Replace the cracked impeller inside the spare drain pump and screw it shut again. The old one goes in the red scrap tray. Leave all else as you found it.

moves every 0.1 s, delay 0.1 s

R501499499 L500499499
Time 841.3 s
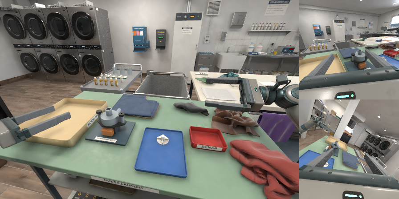C528 R562549367407507536531463587128e640591273 L414565353554507584584488447128e370631249 E520528

R501497499 L500497499
R500491499e499492501 L500491499e500492501
R500483498e499484500 L500483498e500483500
R500474498e500475501 L501474498e499475501
R501467498e500470502 L501467498e496469504
R501467499e500470502 L501467499e497469504
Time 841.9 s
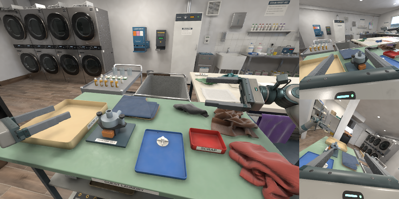C528 R562549367407507536531463587128e640589273 L414565353554507584584487447128e370629250 E520528

R501468499e499471502 L500468499e498470503
R500472499e499473501 L500471499e500472501
R500472498e499473500 L500471498e500472500
R500472498e500472500 L500471498e500472500
R501471498e500472500 L500471499e500472501
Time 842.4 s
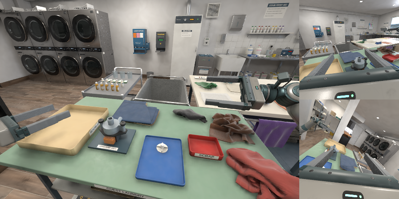C528 R562548367407507536531463587128e640589273 L414564353554507584584487447128e369628250 E520528

R501472499e499473500 L501472499e501473500
R501477499e499476499 L501477499e504476497
R500486499
hold
hold
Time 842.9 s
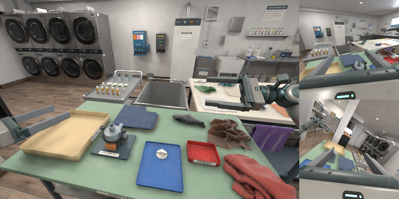C528 R562549367407507536531463587128e640591273 L415565353554507584584487447128e371631249 E520528

L500498499
hold
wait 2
B500501503
B498507513
B494516528
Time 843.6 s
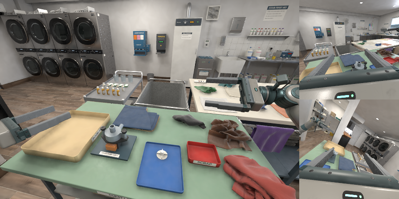C528 R562550367407507536532463587128e639591273 L414565353554507584584488447128e369631249 E520528

B491524544
B489531557
B487535565
B485537568
B485536568
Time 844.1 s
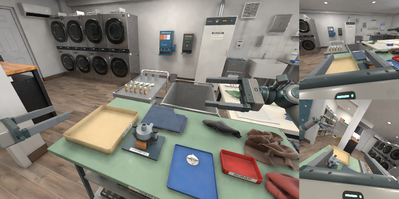C528 R562549367407507536531463587128e640591272 L414565352554507584584487447128e371630248 E520528

B487533563
B490527552
B493520538
B496511522
hold
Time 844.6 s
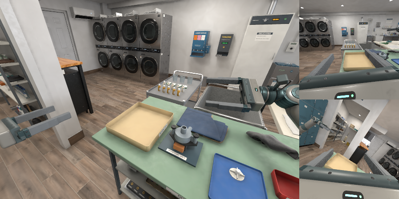C528 R563549367407507536531463587128e641591272 L415565353555507584584487446128e372630249 E520528

hold
hold
hold
hold
hold
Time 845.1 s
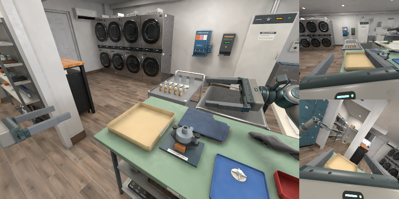C528 R562549367407507536531463587128e640591273 L414565353554507584584487447128e370630249 E520528

hold
hold
E499500
E484504
E456511
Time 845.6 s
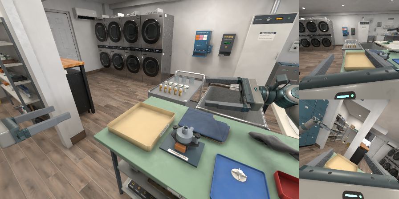C528 R560549368407507535530463588128e639591275 L413565352553507584584487448128e370630247 E519528

E422520
E393528
E377532
E377532
E395527
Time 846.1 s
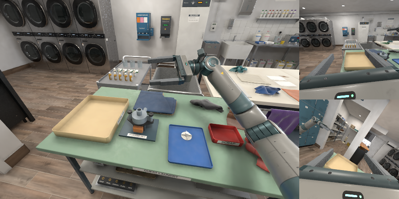C536 R482546379402507484482463591128e596588338 L362562291504507600599487497128e377627179 E489536

E427519
hold
hold
hold
hold
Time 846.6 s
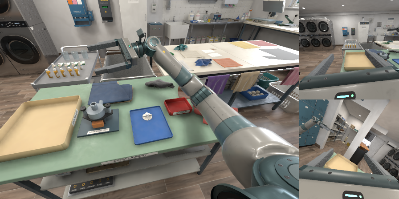C539 R444545370409507459460463584128e566586359 L351560254479507597597487522128e393626150 E475540

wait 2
R500500499500500499488
R497504498501500494500
R493508497502500488480
R489513496504501482500
R486516495505501478484
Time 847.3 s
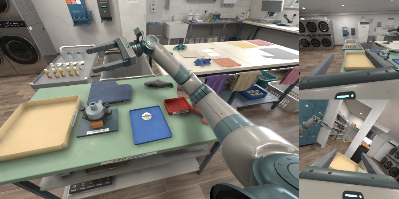C539 R442547369410515459457465583100e564581360 L350560254479507597597488522128e393626150 E475540

R485517496505502476500
R485517496505502476485
R486518497505503476500
R486519496506503475489
R487519496506504475500
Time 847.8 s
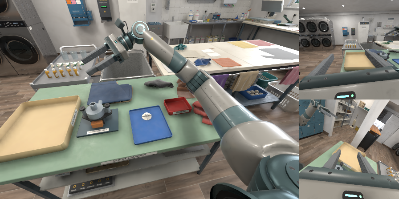C539 R436554368419546463449476582058e557564364 L350560254479507597597487522128e393626150 E475540

R487520497507504475492
R487521497507504476500
R488521497507504476494
R488522497507505476500
R489523498507505476500
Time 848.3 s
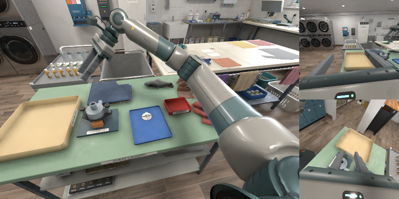C539 R430563367438574472447487584044e543549364 L351561254478507597597487522128e393626150 E475540

R489524498507505476500
R489525498508505477500
R489525498508505477500
R489525498509506477497
R489525497509506477500
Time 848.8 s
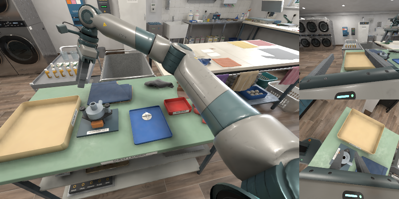C539 R425574366465592484450496586043e525539359 L351561254479507597597487522128e394626150 E475540

R489525497510506478500
R490524498509506479500
R492524498509505481500
R495526499507504486500
R497529499505502491500
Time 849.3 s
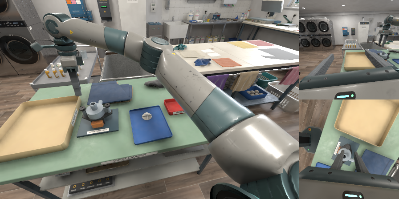C539 R420584365494600497456500590041e505535350 L351561254479507597597487522128e394626150 E475540

R500528500
R501524500501501498500
R501515499
R501507498500500500500
hold
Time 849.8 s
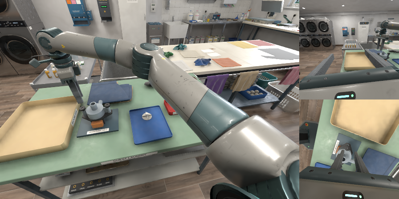C539 R419594365500600500458500591041e502539349 L351560254479507597597488522128e394626150 E475540

hold
hold
hold
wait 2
R503498499
hold
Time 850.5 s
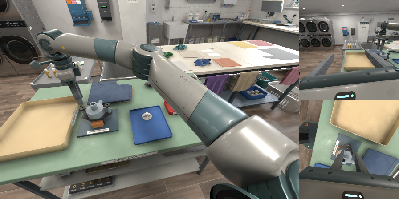C539 R419594365500600500458500591041e502539350 L351561254479507597597487522128e394626150 E475540

hold
hold
hold
R501501498500505500500
R500504497500511500500
R500508495500516500500
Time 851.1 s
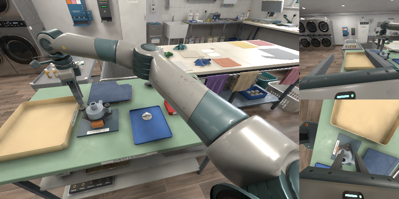C539 R419594365500600500460500592041e503539350 L351561254479507597597487522128e394626150 E475540

R500510494500519500497
R500511494500519500500
R501511494500518500500
R501515495500514500500
R501520497500510500500
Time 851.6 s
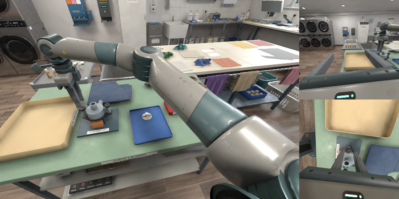C539 R419599363500600500484500599038e503542350 L351561254479507597597487522128e394626150 E475540

R501522498500506500500
R501519499500506500500
R502513499500521500500
R502506499500539500500
R502501499501554500500
